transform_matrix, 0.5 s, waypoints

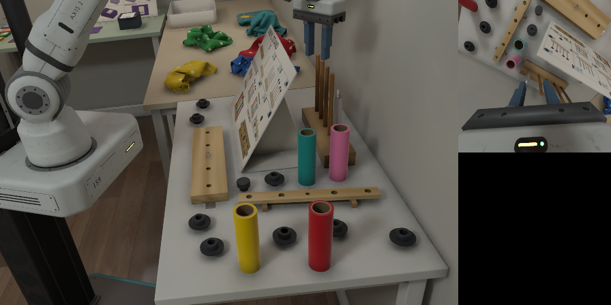R 625 269 298, -1 0 -100, -82 57 0, 36. Camera 734 -673 623, -30 80 -53, 95 29 -9
matrix: -0.574 -0.819 -0.006 0.625 -0.819 0.574 -0.003 0.269 0.006 0.003 -1.000 0.298; gripper: 0.036

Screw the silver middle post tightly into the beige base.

matrix: -0.247 -0.969 0.003 0.673 -0.969 0.247 -0.003 0.284 0.002 -0.004 -1.000 0.244
